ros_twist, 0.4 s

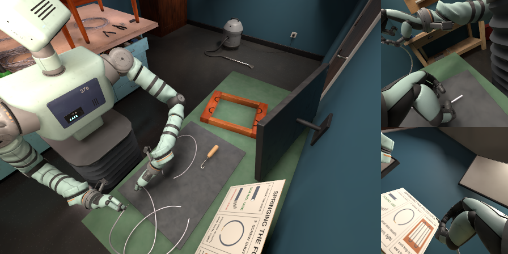R 436 -151 179, 87 23 -44, 43 7 90, 0, tips 16 32 90, 16 43 92, 6 38 53. L 347 -23 41, -33 -4 -94, -13 99 0, 10, tips 14 -23 90, 14 -55 92, 6 -37 62. Base. Camera 720 -182 834, -37 54 -76, 82 58 1

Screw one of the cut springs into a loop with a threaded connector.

right_twist: {linear: {x: 0.000, y: 0.000, z: 0.000}, angular: {x: 0.00, y: 0.00, z: 0.00}}
right_gripper: {position: 0.000}
right_thumb: {thumb_x: 0.000, thumb_y: 0.000, thumb_z: 0.000}
right_index: {index_x: 0.000, index_y: 0.000, index_z: 0.000}
right_middle: {middle_x: 0.000, middle_y: 0.000, middle_z: 0.000}
left_twist: {linear: {x: -0.037, y: -0.014, z: -0.066}, angular: {x: 0.00, y: 0.05, z: -0.06}}
left_gripper: {position: 0.010}
left_thumb: {thumb_x: 0.000, thumb_y: 0.000, thumb_z: 0.000}
left_index: {index_x: 0.000, index_y: 0.000, index_z: 0.000}
left_middle: {middle_x: 0.000, middle_y: 0.000, middle_z: 0.000}
cmd_vel: {linear: {x: 0.000, y: 0.000}, angular: {z: 0.000}}
